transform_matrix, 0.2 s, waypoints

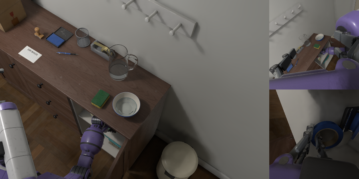R 690 -37 27, 37 -9 -92, 89 -24 38, 14. L 330 192 795, 73 -58 -36, -67 -71 -23, 128. Camera 162 -506 1733, 43 26 -86, 58 -81 4
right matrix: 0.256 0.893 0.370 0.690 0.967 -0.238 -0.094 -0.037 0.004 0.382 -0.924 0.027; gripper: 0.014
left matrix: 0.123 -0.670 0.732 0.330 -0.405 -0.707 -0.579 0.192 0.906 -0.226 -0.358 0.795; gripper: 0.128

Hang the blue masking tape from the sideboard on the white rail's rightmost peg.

right matrix: 0.255 0.850 0.461 0.682 0.967 -0.226 -0.119 -0.035 0.003 0.476 -0.879 0.040; gripper: 0.001
left matrix: 0.122 -0.670 0.732 0.330 -0.405 -0.707 -0.579 0.191 0.906 -0.226 -0.358 0.796
